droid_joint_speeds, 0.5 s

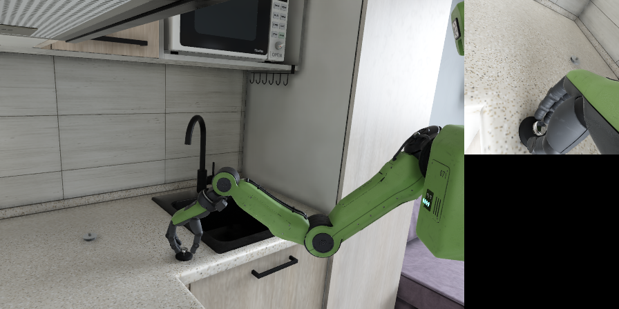R joints 40 -3 82 -85 -4, 671 -124 910, 0 0 -100, 100 8 0, 28, tips 15 24 125, 21 65 126, 4 68 125, -12 68 122. Torso joints 677. Camera 434 658 1366, 14 -96 -22, -99 -16 5

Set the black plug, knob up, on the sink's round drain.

[0.00, 0.00, 0.00, 0.00, 0.00, 0.91, 0.000, 0.015, 0.000, 0.000, -0.020, 0.001, 0.000, -0.016, 0.000, 0.000, -0.016, 0.000, 0.000]
